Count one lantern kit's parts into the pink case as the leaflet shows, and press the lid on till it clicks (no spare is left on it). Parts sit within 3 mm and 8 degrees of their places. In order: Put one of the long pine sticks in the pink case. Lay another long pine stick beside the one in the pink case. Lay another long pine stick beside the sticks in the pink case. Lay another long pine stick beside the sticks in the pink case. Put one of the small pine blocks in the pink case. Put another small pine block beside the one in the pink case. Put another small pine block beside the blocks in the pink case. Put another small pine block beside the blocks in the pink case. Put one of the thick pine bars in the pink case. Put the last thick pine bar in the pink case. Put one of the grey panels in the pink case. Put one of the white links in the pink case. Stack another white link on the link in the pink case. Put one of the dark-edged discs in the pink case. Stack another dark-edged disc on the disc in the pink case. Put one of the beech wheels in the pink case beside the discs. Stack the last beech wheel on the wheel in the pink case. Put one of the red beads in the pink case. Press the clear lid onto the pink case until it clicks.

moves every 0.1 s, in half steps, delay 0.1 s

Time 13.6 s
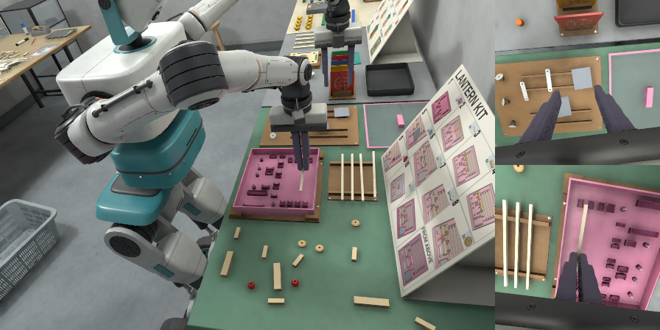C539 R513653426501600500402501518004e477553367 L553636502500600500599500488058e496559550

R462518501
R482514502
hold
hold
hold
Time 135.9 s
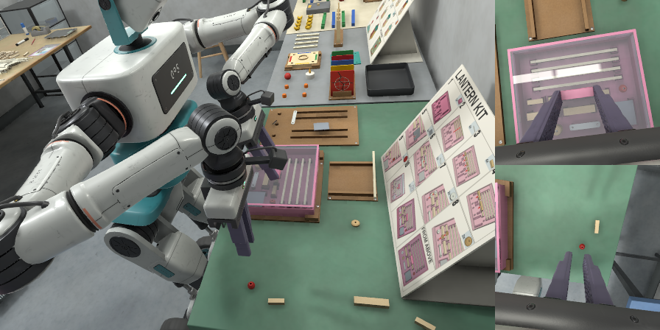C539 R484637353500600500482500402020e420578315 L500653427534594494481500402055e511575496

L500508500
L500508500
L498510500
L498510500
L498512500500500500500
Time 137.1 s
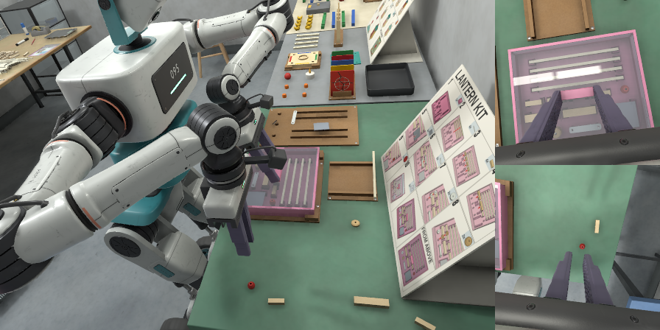C539 R484637354500600500482500402020e420578315 L501655427536593493481500402055e511576496

L496496501
L498492500
L498490500
hold
hold
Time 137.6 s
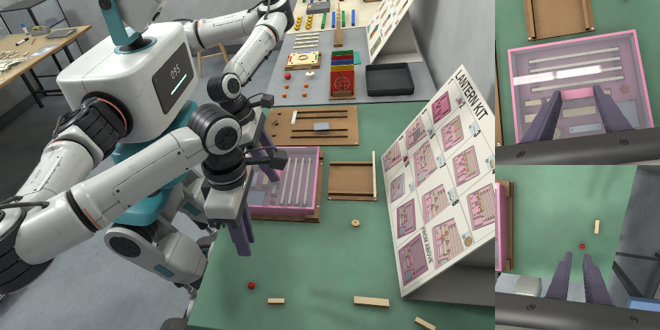C539 R484637353500600500481500402020e420578315 L501654427535594494481500402055e511576496

hold
L496500499
L496502499500500502515
hold
L496500501
hold
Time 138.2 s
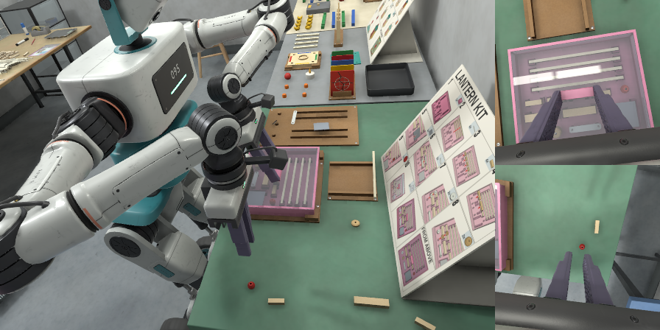C539 R484637353500600500482500402020e420578315 L501655427534594494481500402055e511576496

hold
hold
L502498500
L502486500
L500470500
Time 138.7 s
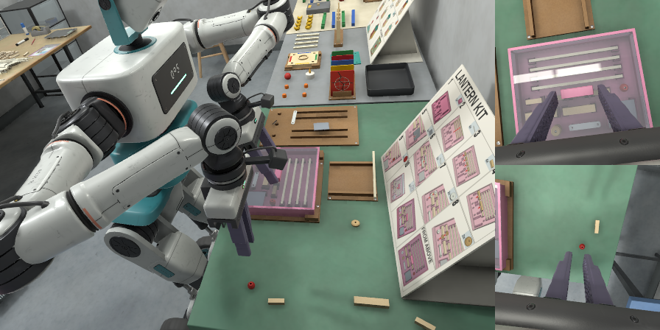C539 R484637353500600500482500402020e420578315 L500654427534594494481500402070e511575496

L500450502
L501432504
L501422514
L501424528
L501448549
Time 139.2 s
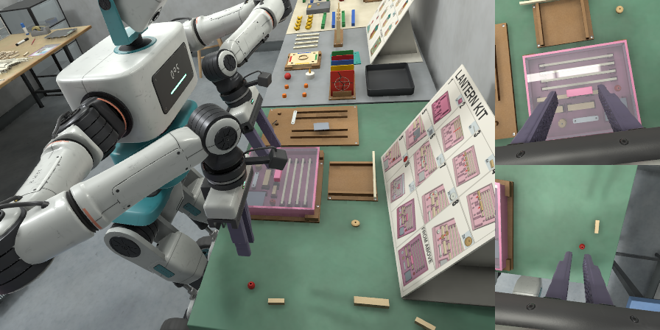C539 R484637353500600500482500402020e420578315 L500637429534594493481500402070e510566502

L500476563
L501492557500500500500
L501498538
L502502518
L501502506
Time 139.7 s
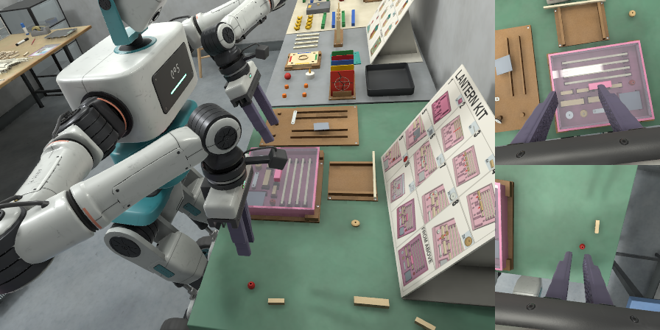C539 R484637353500600500482500402020e420578315 L501632442534594493481499402070e510565514

hold
hold
hold
hold
hold
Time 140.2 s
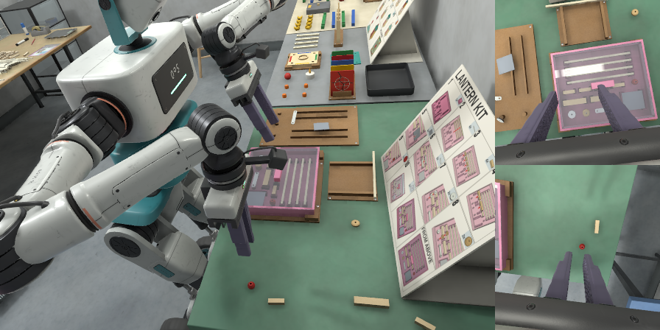C539 R484637353500600500482500402020e420578315 L501632442534594493481500402070e510565514

hold
hold
hold
hold
hold
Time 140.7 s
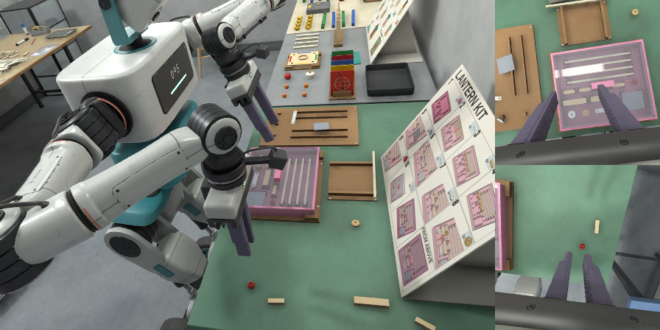C539 R484637353500600500482500402020e420578315 L501632442534594493481500402070e510565514

done
